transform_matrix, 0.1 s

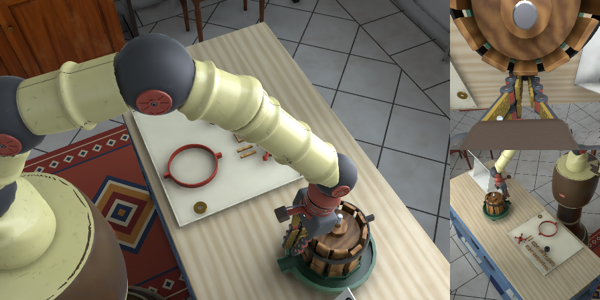R 506 -350 139, -20 8 -98, -31 -95 -1, 9. Base. Camera 127 -645 1163, 34 48 -81, 78 -62 -5
matrix: 0.928 -0.313 -0.201 0.506 -0.303 -0.950 0.078 -0.350 -0.216 -0.012 -0.976 0.139; gripper: 0.009
base: 0.000 0.000 0.000

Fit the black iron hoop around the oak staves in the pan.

matrix: 0.926 -0.321 -0.198 0.506 -0.309 -0.947 0.086 -0.350 -0.216 -0.019 -0.976 0.136; gripper: 0.000
